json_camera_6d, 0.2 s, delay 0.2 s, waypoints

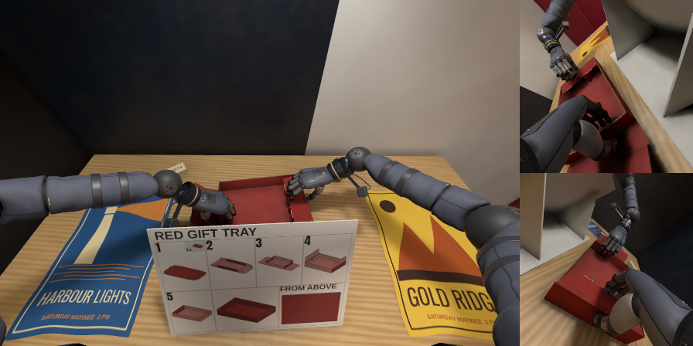R 138 87 703, -27 65 71, -96 -10 -27, 43, tips 15 18 125, 20 75 125, 4 77 126, -12 75 122, -27 77 110. L -129 158 663, 0 66 75, -99 9 -8, 28, tips 15 -25 124, 21 -69 125, 4 -68 125, -13 -69 122, -27 -71 110. Base. Head 0 49. Camera 1440, 0 -66 -75
{"right": {"position": [0.138, 0.087, 0.703], "rotation": [0.103, 0.754, -0.649, -0.956, -0.104, -0.273], "gripper": 0.043, "thumb": [0.015, 0.018, 0.125], "index": [0.020, 0.075, 0.125], "middle": [0.004, 0.077, 0.126], "ring": [-0.012, 0.075, 0.122], "little": [-0.027, 0.077, 0.110]}, "left": {"position": [-0.129, 0.158, 0.663], "rotation": [0.121, 0.749, -0.651, -0.993, 0.090, -0.081], "gripper": 0.028, "thumb": [0.015, -0.025, 0.124], "index": [0.021, -0.069, 0.125], "middle": [0.004, -0.068, 0.125], "ring": [-0.013, -0.069, 0.122], "little": [-0.027, -0.071, 0.110]}, "base": [0.000, 0.000, 0.000], "head": [-0.001, 0.852]}

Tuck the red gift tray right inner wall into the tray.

{"right": {"position": [0.141, 0.091, 0.707], "rotation": [0.102, 0.750, -0.653, -0.960, -0.098, -0.263], "gripper": 0.028, "thumb": [0.016, 0.021, 0.124], "index": [0.021, 0.075, 0.125], "middle": [0.005, 0.067, 0.124], "ring": [-0.012, 0.075, 0.122], "little": [-0.027, 0.076, 0.110]}, "left": {"position": [-0.128, 0.158, 0.665], "rotation": [0.121, 0.748, -0.652, -0.993, 0.090, -0.082], "gripper": 0.029, "thumb": [0.015, -0.026, 0.124], "index": [0.021, -0.069, 0.126], "middle": [0.004, -0.068, 0.125], "ring": [-0.013, -0.069, 0.122], "little": [-0.027, -0.072, 0.110]}, "base": [0.000, 0.000, 0.000], "head": [-0.001, 0.855]}
